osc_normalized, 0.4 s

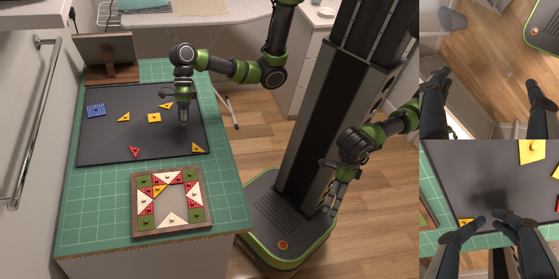R 405 -304 84, 1 1 -100, -59 -81 -1, 10, tips 0 -14 145, 12 13 147, -12 13 147. L 212 239 21, 37 24 -90, -89 -20 -41, 126, tips 0 75 145, 12 -74 147, -12 -74 147. Base. Camera 895 369 870, -47 -50 -73, -76 64 5

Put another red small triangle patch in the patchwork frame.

[-0.434, -0.480, -0.124, 0.002, 0.002, -0.581, 0.84, 0.000, 0.000, 0.000, 0.000, 0.000, 0.000, 0.000, 0.000, 0.000, 0.000, 0.000, 0.000, 0.000, 0.000, 0.000, -1.00, 0.000, 0.000, 0.000, 0.000, 0.000, 0.000, 0.000, 0.000, 0.000, 0.000, 0.000, 0.000]
